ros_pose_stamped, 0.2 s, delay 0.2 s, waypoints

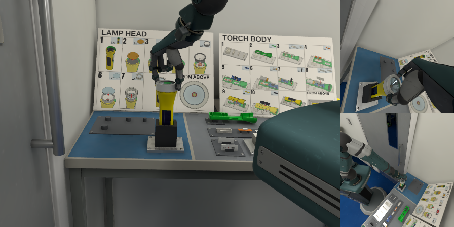R 533 113 176, 5 -11 -99, 93 37 0, 33, tips 13 13 124, 15 79 126, 6 43 67. Camera -136 470 372, 82 -45 -34, -47 -88 4
pose: {position: {x: 0.5326, y: 0.1132, z: 0.1765}, orientation: {x: 0.562, y: 0.825, z: -0.032, w: 0.051}}
gripper: {position: 0.0327}
thumb: {thumb_x: 0.0135, thumb_y: 0.0132, thumb_z: 0.1244}
index: {index_x: 0.0152, index_y: 0.0785, index_z: 0.1256}
middle: {middle_x: 0.0064, middle_y: 0.0434, middle_z: 0.0670}

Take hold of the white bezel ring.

pose: {position: {x: 0.5319, y: 0.1098, z: 0.1750}, orientation: {x: 0.799, y: 0.560, z: 0.183, w: -0.122}}
gripper: {position: 0.0180}
thumb: {thumb_x: 0.0160, thumb_y: 0.0248, thumb_z: 0.1234}
index: {index_x: 0.0160, index_y: 0.0682, index_z: 0.1247}
middle: {middle_x: 0.0064, middle_y: 0.0434, middle_z: 0.0635}
